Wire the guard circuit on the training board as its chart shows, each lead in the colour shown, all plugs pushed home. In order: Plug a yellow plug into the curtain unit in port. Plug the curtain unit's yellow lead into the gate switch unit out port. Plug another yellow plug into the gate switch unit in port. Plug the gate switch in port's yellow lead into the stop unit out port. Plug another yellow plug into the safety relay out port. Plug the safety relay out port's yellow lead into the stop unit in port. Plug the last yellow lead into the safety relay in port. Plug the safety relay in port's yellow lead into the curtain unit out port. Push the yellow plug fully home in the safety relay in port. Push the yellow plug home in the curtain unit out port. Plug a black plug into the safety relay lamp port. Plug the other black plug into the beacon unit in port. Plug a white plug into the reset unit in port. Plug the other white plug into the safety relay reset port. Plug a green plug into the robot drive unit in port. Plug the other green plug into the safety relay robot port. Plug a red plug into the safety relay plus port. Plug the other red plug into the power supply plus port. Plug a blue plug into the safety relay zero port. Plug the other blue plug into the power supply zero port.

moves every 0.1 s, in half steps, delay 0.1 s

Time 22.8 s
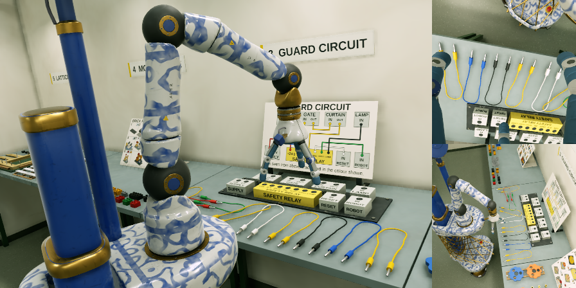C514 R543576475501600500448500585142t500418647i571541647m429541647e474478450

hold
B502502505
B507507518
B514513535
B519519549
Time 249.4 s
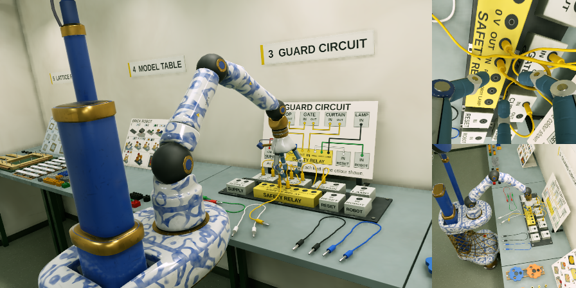C514 R556609579513599510579483560042t500471647i525514647m475515647e494505529

R494452494494486506500t500505500i495498500m505497500
R489470488492480510500t500501500i498499499m502499499
R487494487489476513500t500505498i494496497m507496497
R487506485487472515500t500501500i499499500m502499500
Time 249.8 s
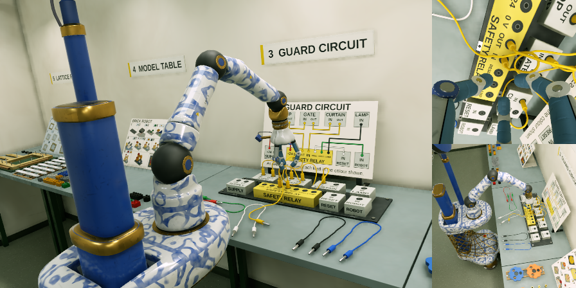C514 R554602577506600506570492571031t500476646i520511646m480511646e495503527

R483514485485468515500t500503499i496497499m505497499
R483516483483468513500t500505498i493496497m507496497
R479516481483468513500t500500501i500500501m499500500e505520518
R477518477483468511500i504502502m495503502e501516518
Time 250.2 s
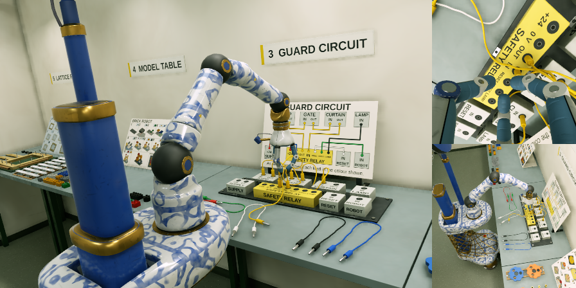C514 R550606573496600494551507586019t500480645i514508644m486508644e498507529

R473518475480468509500
R471518473480468509500i503502501m497502501
R471518473480468509500
R471516473478468507500
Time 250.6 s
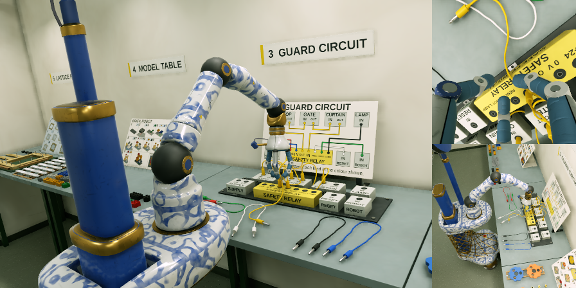C514 R544610567493597478528523593030t500477647i520511646m480511646e497509532

R469518473478468505500
R469518471478468503500
R469518471478468501500
R469518471478468501500
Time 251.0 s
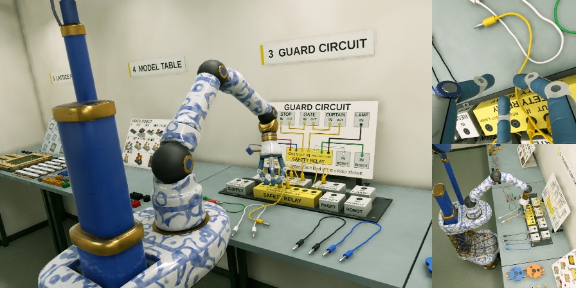C514 R537613560498592462504538592030t500477647i520511647m480511646e493510535

R469518471478468499500
R469516473480466499500
R469516473480468497500
R469518471478468495500
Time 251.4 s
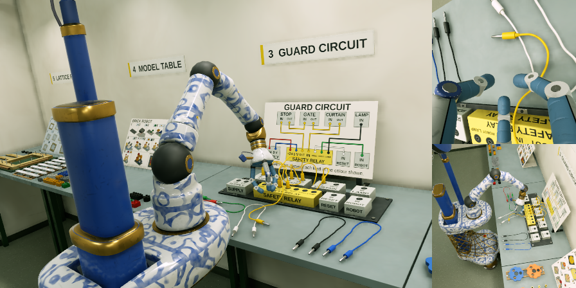C514 R531617554511585449483552584030t500477647i520511647m480511646e487510538

R469518471478468493500
R467518472480468493500
R466520470482468493500
R468524469482468491500
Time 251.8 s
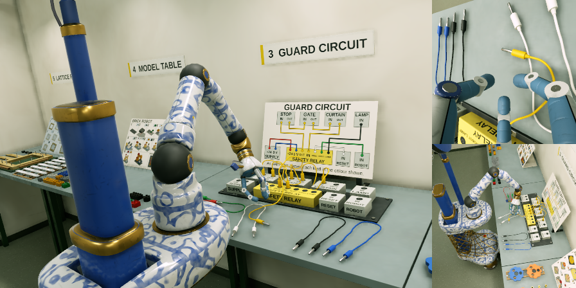C514 R524622547529576441467565568030t500477647i520511647m480511646e477511542

R466528470481468489500
R464534468481468489500
R473528473486474491500
R487514489
